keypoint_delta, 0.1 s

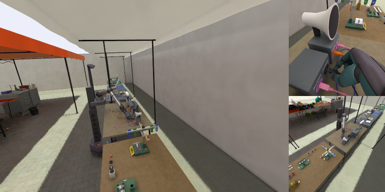R -237 827 1702, 54 83 16, 27 1 -96, 1, tips 16 35 124, 16 58 125, 6 45 63, -10 43 56, -22 42 51. Base. Camera 882, -1 27 96, 100 5 0

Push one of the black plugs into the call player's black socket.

R505499502502500496499500504t501511497i502488496m500500500r500499500l501500500 B500500500
